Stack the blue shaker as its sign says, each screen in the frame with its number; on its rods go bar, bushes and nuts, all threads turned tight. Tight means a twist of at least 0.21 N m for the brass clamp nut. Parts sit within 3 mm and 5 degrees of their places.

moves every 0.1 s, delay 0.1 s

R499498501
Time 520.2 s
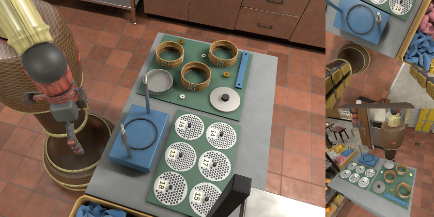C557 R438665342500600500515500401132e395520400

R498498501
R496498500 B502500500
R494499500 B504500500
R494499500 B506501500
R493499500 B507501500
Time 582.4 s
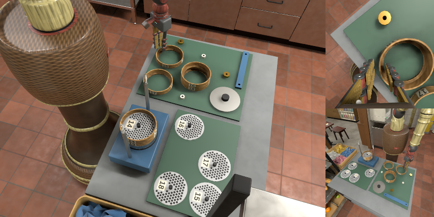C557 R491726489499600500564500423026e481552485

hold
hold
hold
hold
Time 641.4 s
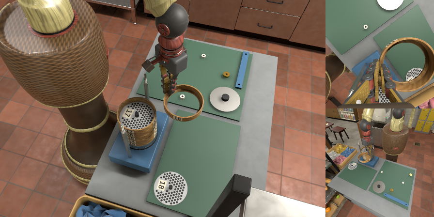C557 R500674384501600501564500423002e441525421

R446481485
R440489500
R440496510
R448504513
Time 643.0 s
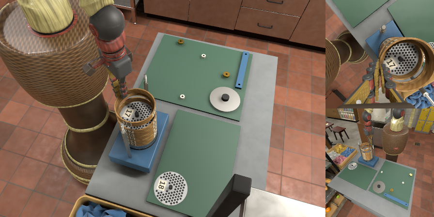C557 R462672380500600500564500423002e421517423

hold
R498498502
hold
hold
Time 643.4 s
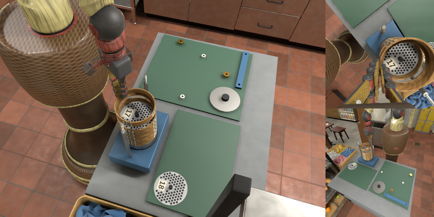C557 R462672380500600500564500423002e420517423

hold
R500503501
R500507501
R500512501
R500512500
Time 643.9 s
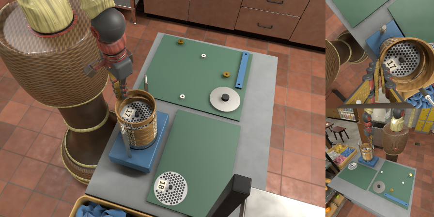C557 R463675380500600500564500423002e423519421

R499510501
R498506501500500499520
hold
hold
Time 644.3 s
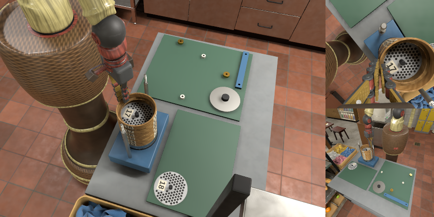C557 R463679380501600500564499423002e424520419

hold
R499499501
hold
hold
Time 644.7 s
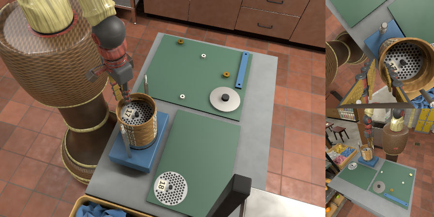C557 R463679380501600500564500423026e424520419

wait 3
R499499501500500500474
hold
R499498501
hold
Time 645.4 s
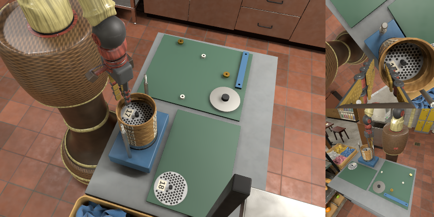C557 R463679380500600500564500423025e424521419

hold
hold
hold
hold
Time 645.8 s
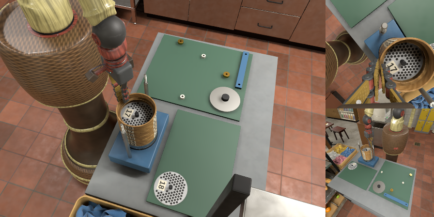C557 R463679380500600500564500423002e424520419

hold
hold
hold
hold
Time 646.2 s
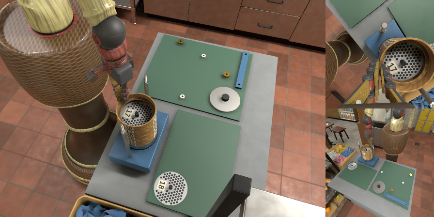C557 R463679380500600500564500423002e424521419

R498492501
R498486501
R499483501
R498485501
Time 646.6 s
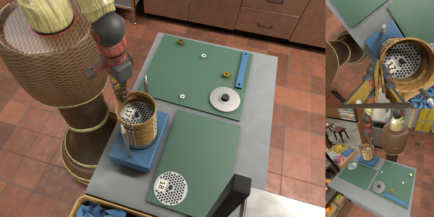C557 R463676380501600500564500423002e423519421

R499489501
hold
hold
hold
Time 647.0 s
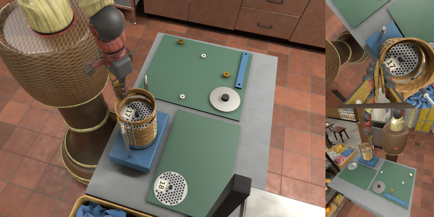C557 R463673380500600500564500423002e421517423

R499503500
R498507501
R498511501
R499512501
